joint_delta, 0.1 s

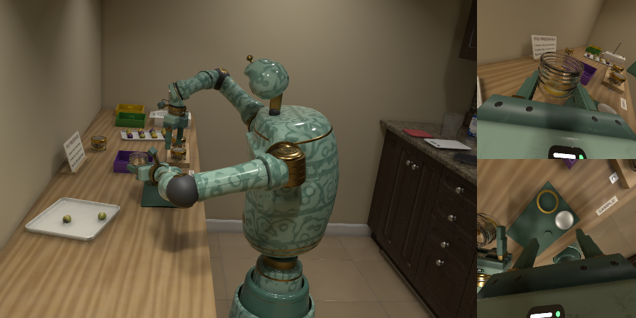R joints 141 55 -118 122 140 -101 121, 420 -251 1052, 6 -3 -100, -49 -87 0, 73. L joints 91 19 -104 104 -12 -38 -64, 540 -128 998, 57 -81 -12, -82 -58 1, 62. Torso joints 277. Base. Camera 399 1474 1596, -13 -94 -32, -99 10 10

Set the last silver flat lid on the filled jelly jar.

R441546490536431530459500 L500500500501500499500490 B500500500
